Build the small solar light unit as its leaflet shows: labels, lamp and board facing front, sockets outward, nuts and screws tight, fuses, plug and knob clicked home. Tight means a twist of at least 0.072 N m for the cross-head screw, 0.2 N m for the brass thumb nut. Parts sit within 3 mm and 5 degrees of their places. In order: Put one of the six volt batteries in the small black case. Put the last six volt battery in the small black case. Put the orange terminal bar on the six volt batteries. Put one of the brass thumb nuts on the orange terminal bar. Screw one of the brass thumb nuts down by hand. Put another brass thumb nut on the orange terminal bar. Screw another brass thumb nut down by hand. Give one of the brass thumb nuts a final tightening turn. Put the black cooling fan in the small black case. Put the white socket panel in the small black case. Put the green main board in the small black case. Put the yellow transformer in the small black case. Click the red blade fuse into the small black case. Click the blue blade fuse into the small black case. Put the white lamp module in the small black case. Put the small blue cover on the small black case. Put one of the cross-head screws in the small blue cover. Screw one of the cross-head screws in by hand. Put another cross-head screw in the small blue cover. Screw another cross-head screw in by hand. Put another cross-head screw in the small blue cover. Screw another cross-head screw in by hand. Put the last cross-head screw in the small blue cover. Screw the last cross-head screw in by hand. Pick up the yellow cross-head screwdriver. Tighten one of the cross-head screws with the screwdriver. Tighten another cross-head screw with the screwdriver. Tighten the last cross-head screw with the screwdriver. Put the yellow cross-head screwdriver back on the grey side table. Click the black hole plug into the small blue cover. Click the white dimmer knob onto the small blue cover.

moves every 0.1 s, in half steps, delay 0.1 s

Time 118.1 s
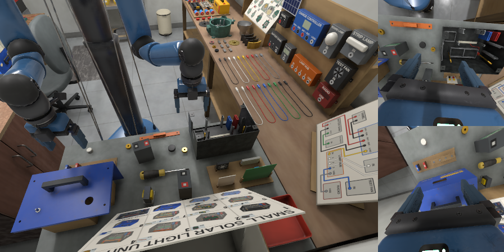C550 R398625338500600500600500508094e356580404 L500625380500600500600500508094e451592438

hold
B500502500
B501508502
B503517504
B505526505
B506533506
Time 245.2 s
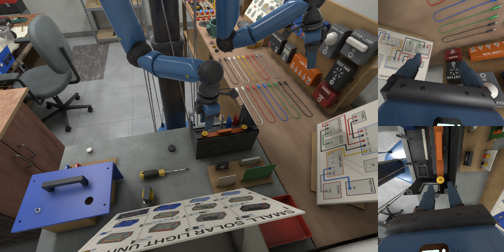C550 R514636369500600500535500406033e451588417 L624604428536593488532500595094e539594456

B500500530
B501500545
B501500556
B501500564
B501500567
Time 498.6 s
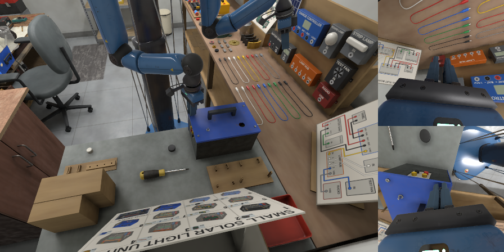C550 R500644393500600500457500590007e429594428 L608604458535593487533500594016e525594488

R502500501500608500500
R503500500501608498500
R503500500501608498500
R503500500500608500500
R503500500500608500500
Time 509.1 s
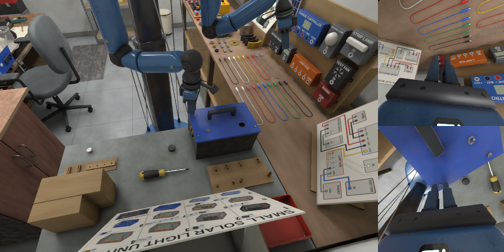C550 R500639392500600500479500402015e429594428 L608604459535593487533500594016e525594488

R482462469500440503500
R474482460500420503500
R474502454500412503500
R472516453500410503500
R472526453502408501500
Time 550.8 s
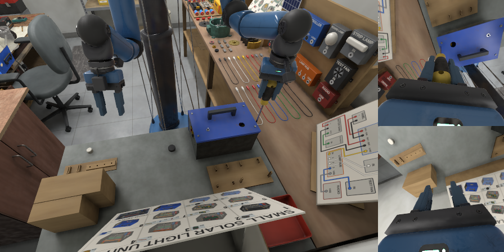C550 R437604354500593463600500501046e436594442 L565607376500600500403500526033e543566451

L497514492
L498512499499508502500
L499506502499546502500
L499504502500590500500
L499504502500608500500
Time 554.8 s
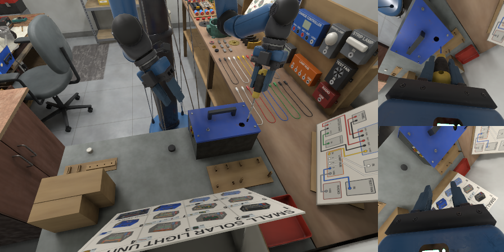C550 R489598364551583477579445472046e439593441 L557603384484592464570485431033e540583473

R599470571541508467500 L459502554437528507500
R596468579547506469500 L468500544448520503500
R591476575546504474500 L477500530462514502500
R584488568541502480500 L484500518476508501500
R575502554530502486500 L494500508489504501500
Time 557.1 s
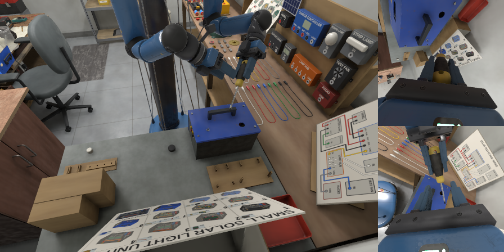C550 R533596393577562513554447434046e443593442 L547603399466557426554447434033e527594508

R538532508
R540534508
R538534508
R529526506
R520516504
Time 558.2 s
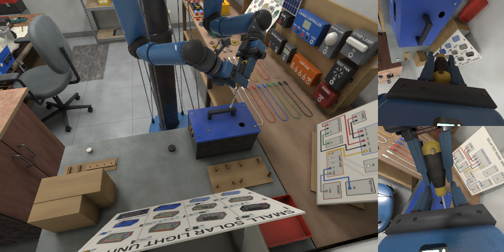C550 R547608395577563513554447434046e446593441 L547603399466557426554447434033e527594508

hold
R500498500500500500460
R500500500500500500472
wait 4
L500500500500500500517
hold
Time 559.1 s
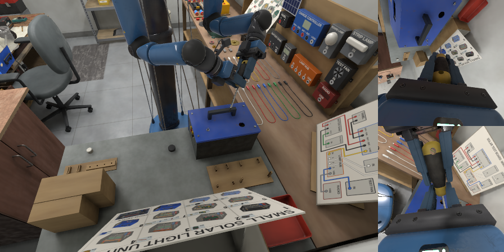C550 R547608395577563513554447434026e446593441 L547603399466557426554447435033e527594508

hold
R499498502
hold
hold
L503494508
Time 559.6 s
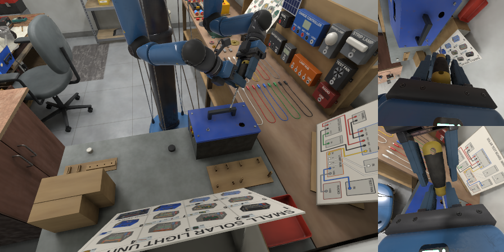C550 R546608395577563513554447434026e446593441 L547603399466557426554447435050e527594508

L507486519
L514474536
L524456555
L528450563
L526456559
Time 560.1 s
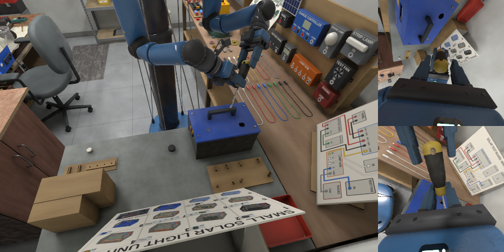C550 R546608395577563513554447434026e446593441 L550597407466557425554447435050e526594510

L519466545
L512476529
L507486514
L503496505
hold
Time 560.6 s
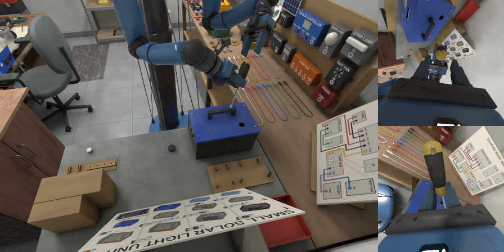C550 R546608395577563513554447434026e446593441 L555589418466557425554447435050e526594511

hold
R497488497497498500500 L506502505506494505500
R490480494493494502500 L515506510515484510500
R476492482482486506500 L529512522525468516500
R459510471471476509500 L542518531536454523500
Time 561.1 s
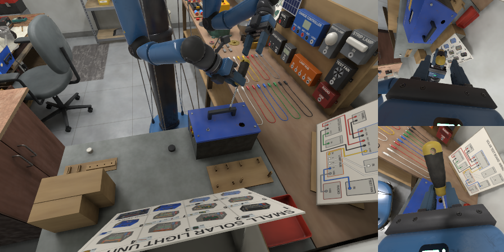C550 R545605394576564513557445439026e447593440 L558590420469562427563456436050e527594511

R443532459459464515500 L550524537543442526500
R429550448450454518500 L556524542545432528500
R421560441449446520500 L557524544542426525500
R417560440451442521500 L559524542537422521500
R416562439452440522500 L560524543530418517500
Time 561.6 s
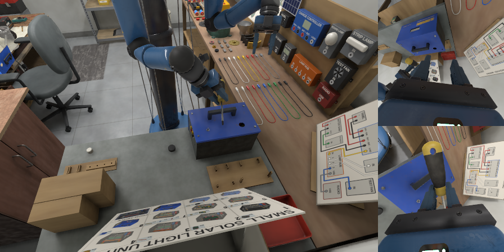C550 R527617381560579511580440494026e446592437 L573596431492582444598495479050e529594509

R417562440456436523500 L559522545525416514500
R417560440461434524500 L556520545522418508500
R416560439462434526500 L553518540517424504500
R414562440465430525500 L544514532510436501500
R416560439471428525500 L533510526506450500500
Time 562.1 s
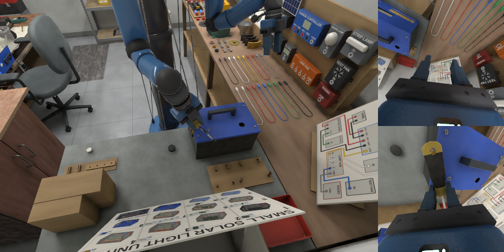C550 R503635364535593507571469563026e447591431 L588602442518592466585502553050e530594508

R416560439475428526500 L521508518504466498500
R417562440478430526500 L512504510503480497500
R420566443482432524500 L506502505501490498500
R425570446486434525500
R435576453491442523500
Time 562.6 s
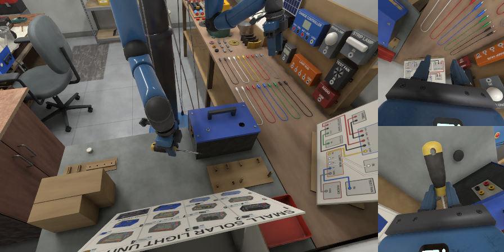C550 R480653348509600503517496598026e447589422 L593604446527593474570500571050e530594508

R447580460493452520500
R462576473494466513500
R477566483496478507500
R489548491499490504500
R495528496499496502500
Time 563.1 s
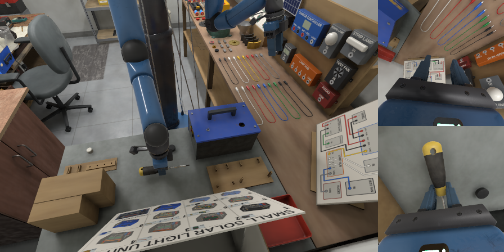C550 R469672340496600500483499599026e449584411 L593604446527593474570500571050e530594508

R500512500
hold
hold
R499500502
R500502500
R500508500
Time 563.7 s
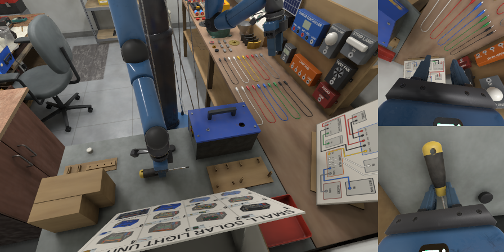C550 R469676339495600499481500598026e450583409 L593604446527593474570500571050e530594508

R500512500
R500514500
R502514501500500500520
R502508501
hold
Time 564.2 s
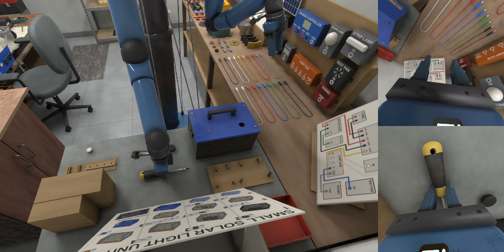C550 R469679339495600499481500598026e451581406 L593604446527593474570500571050e530594508

hold
hold
hold
hold
hold
R500486500
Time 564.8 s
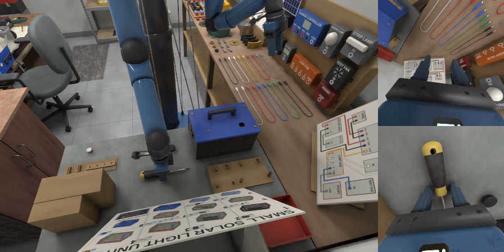C550 R469679340495600499481500598046e451581406 L593604446527593474570500571050e530594508

R500468500
R501454508
R504450520500500500506
R510468540501500498500
R516490561501500496500
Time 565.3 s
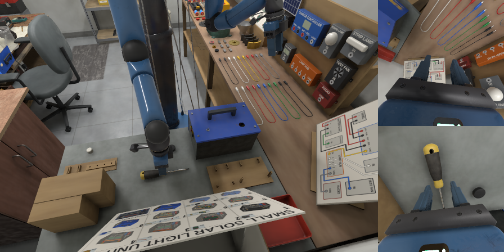C550 R470669342495600499481500598046e449585414 L593604446527593474570500571050e530594508

R521508581501498496500
R524516592501498496500
R522516585501498496500
R517514570
R512510547501500498500
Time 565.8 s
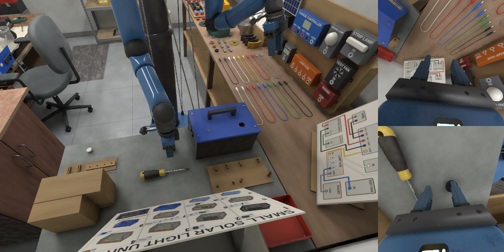C550 R475671362499600500480500598046e444592433 L593604446527593474570500571050e530594508

R506506526501500498500
R504504511
R502502504501500498500
hold
hold
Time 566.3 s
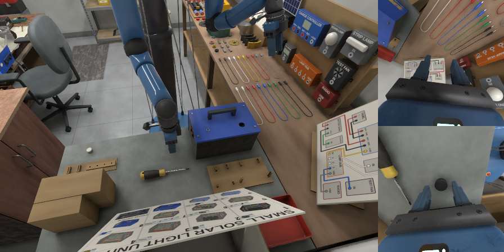C550 R477673370500600500480500598052e443593439 L593604446527593474570500571050e530594508

hold
R500510500
R497520500
R497520500
R500516500
R500510500
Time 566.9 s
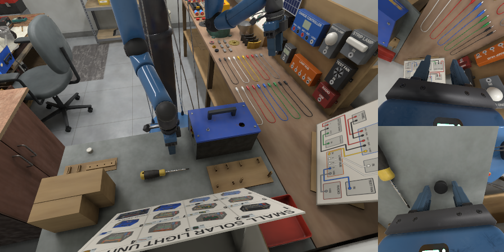C550 R477676370500600500480500598052e443593438 L593604446527593474570500571050e530594508

hold
hold
R502498501500500500460
R502500501500500500460
R500500500500500500460
hold
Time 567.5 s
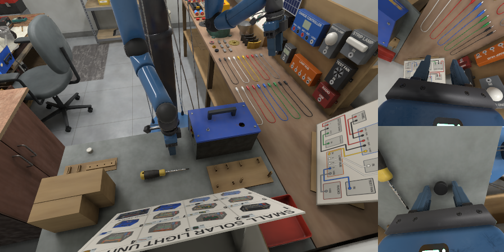C550 R477678370500600500480500598052e443593437 L593604446527593474570500571050e530594508

R500500500500500500460
R500500500498500499490
R500500500500500500490
R499500502500500500490
hold
